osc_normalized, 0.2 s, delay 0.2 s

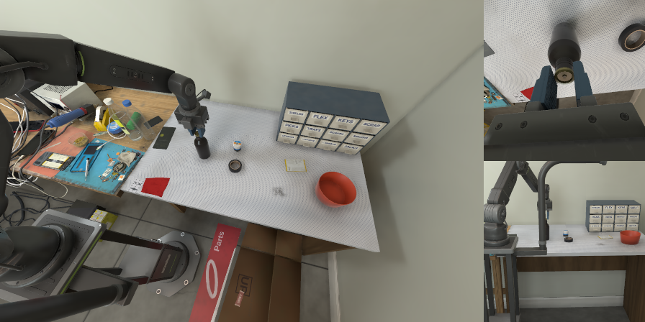R 468 -222 917, 0 0 -100, 0 -100 0, 25. Camera 88 -484 1373, 53 12 -84, 23 -97 0

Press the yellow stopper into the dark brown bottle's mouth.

[0.002, 0.001, -0.002, 0.000, 0.000, 0.000, -0.44]
